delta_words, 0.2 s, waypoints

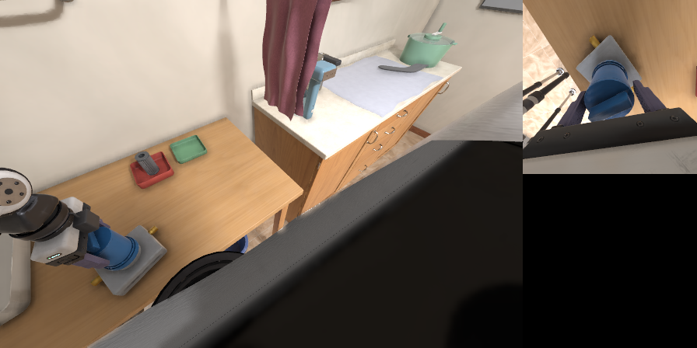R -370 420 120, 0 100 -1, -46 1 89, 80. Base. Camera 561, 0 79 62, 100 0 0

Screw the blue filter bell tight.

R right 0 ccw 29
